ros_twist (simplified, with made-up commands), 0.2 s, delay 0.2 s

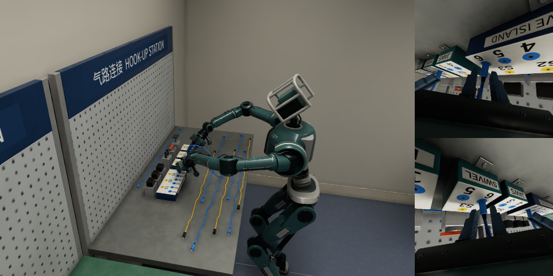R 647 -147 78, 50 48 -72, -71 70 -2, 24. L 648 65 77, 49 -50 -72, 71 70 0, 24. Base. Camera 209 1650 1101, 16 -88 -44, -98 -19 3

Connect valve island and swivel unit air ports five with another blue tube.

right_twist: {linear: {x: -0.027, y: -0.028, z: 0.129}, angular: {x: -0.54, y: 0.07, z: 0.39}}
right_gripper: {position: 0.024}
left_twist: {linear: {x: -0.030, y: 0.029, z: 0.133}, angular: {x: 0.55, y: 0.05, z: -0.40}}
left_gripper: {position: 0.024}
cmd_vel: {linear: {x: 0.000, y: 0.000}, angular: {z: 0.00}}
